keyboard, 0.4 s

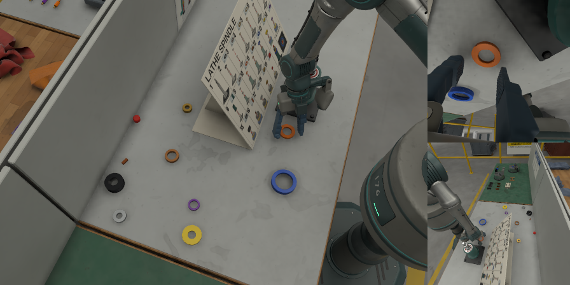R 283 1084 606, 16 92 -36, 98 -11 17, 64. Base. Camera 1116, 0 89 46, 100 -1 0

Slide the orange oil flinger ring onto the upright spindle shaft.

> a3 f11 w8
